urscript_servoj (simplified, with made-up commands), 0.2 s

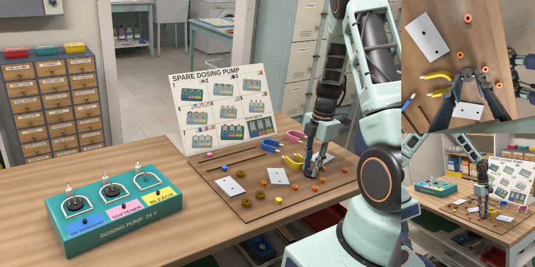R joints 17 39 -20 109 22 36 42, 423 -253 40, 0 1 -100, -100 4 0, 32. Torso joints 344. Base. Camera -208 512 635, 78 -43 -46, -47 -88 3
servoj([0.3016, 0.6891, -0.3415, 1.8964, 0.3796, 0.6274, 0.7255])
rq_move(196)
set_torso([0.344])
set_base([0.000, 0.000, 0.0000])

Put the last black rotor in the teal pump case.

servoj([0.2945, 0.6737, -0.3490, 1.8985, 0.3732, 0.6406, 0.7316])
rq_move(203)
